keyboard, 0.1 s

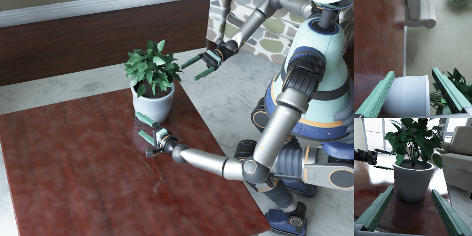R 129 1208 1576, -79 17 -59, -60 0 80, 80. L -62 1234 1277, -66 13 74, -13 -99 6, 80. Camera 1753, 4 68 73, 100 -6 0

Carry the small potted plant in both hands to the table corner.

esc
